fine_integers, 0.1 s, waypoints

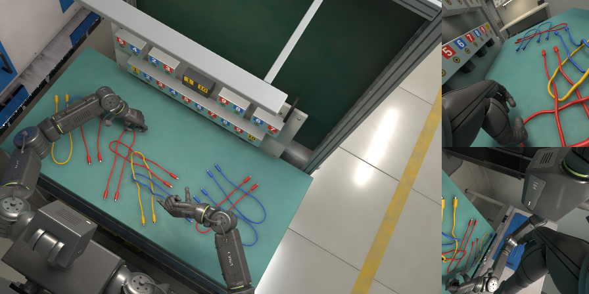R 389 -137 256, 53 74 -41, -82 58 0, 60, tips 13 -11 103, 13 88 104, 5 37 62, -9 33 56, -18 33 51. L 585 146 33, -18 -10 -98, -49 87 0, 11, tips 14 -22 90, 15 -55 91, 5 -36 62, -8 -34 55, -18 -33 50. Base. Camera 18 -312 1710, 38 8 -92, 49 -86 13
38902,-13667,25627,-9396,18191,6086,6023,1273,-1060,10322,1276,8754,10433,512,3692,6242,-864,3334,5603,-1801,3280,5054,58486,14552,3298,7463,-28415,754,1118,1412,-2193,9006,1473,-5502,9110,518,-3640,6170,-836,-3387,5540,-1809,-3287,4991,0,0,0

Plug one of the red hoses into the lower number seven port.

38886,-13631,25629,-9326,18158,6120,6096,1252,-1034,10329,1357,8899,10426,514,3691,6233,-867,3339,5579,-1805,3296,5109,58053,14303,2298,7475,-28430,803,1336,1411,-2085,9110,1456,-5809,9188,514,-3681,6231,-838,-3395,5530,-1797,-3284,4983,2,-6,-1
